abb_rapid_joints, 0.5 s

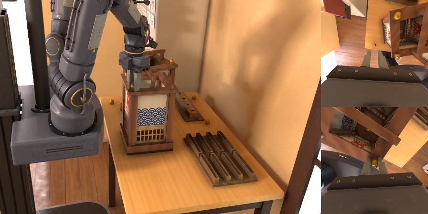R joints -21 13 18 126 -23 57 24, 285 -77 286, 0 0 -100, 50 -87 0, 21. L joints -42 10 -66 97 -10 71 -20, 381 384 363, 1 0 -100, 0 -100 0, 20. Torso joints 549. Base. Camera -10 -1144 756, 32 84 -44, 94 -32 6
T_ROB_R: MoveAbsJ [-20.9,12.8,17.7,125.9,-23.3,57.0,24.1], vmax, fine, tool0;
T_ROB_R: g_MoveTo 20.9;
T_ROB_L: MoveAbsJ [-42.5,9.6,-66.3,96.9,-10.2,71.1,-20.3], vmax, fine, tool0;
T_ROB_L: g_MoveTo 20.4;
Set_torso [549.0];
Set_base [0.0,0.0,0.0];

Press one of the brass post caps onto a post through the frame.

T_ROB_R: MoveAbsJ [-20.9,12.5,17.8,125.7,-22.9,57.8,23.9], vmax, fine, tool0;
T_ROB_R: g_MoveTo 0.3;
T_ROB_L: MoveAbsJ [-42.6,9.5,-66.3,96.9,-10.3,71.2,-20.2], vmax, fine, tool0;
Set_base [0.2,0.0,0.0];
